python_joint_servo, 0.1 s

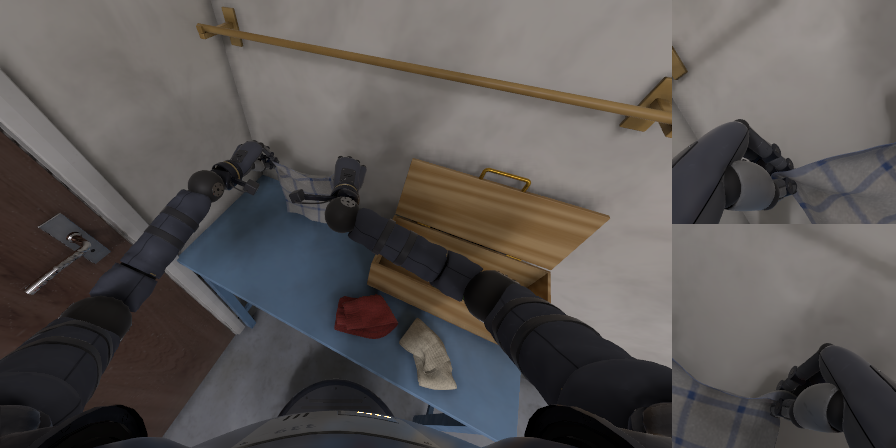R joints 43 12 -63 90 -29 -71 83, 662 -14 241, 65 3 -76, 75 -20 63, 0, tips 16 44 125, 21 57 127, 4 48 126, -13 47 122, -28 49 110. L joints 35 32 -33 82 51 -21 2, 718 184 240, 55 -36 -76, -74 20 -64, 0, tips 14 -43 125, 22 -53 126, 4 -51 126, -13 -47 122, -28 -49 110. Torso joints 771. Base. Head 0 52. Camera 125 0 715, 61 0 -79, 0 -100 0
right.servo_j([0.752, 0.217, -1.094, 1.579, -0.499, -1.244, 1.455])
right.gripper.move(0.000)
right.move_thumb(0.016, 0.044, 0.125)
right.move_index(0.021, 0.057, 0.127)
right.move_middle(0.004, 0.048, 0.126)
right.move_ring(-0.013, 0.047, 0.122)
right.move_little(-0.028, 0.049, 0.110)
left.servo_j([0.614, 0.563, -0.569, 1.423, 0.885, -0.372, 0.030])
left.gripper.move(0.000)
left.move_thumb(0.014, -0.043, 0.125)
left.move_index(0.022, -0.053, 0.126)
left.move_middle(0.004, -0.051, 0.126)
left.move_ring(-0.013, -0.047, 0.122)
left.move_little(-0.028, -0.049, 0.110)
torso.move(0.771)
base.move(0.000, 0.000, 0.000)
head.move(0.000, 0.909)

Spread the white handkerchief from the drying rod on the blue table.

right.move_thumb(0.017, 0.063, 0.118)
right.move_index(0.021, 0.043, 0.122)
right.move_middle(0.004, 0.043, 0.123)
left.move_thumb(0.016, -0.060, 0.119)
left.move_index(0.020, -0.042, 0.122)
left.move_middle(0.005, -0.046, 0.123)
left.move_little(-0.027, -0.050, 0.109)
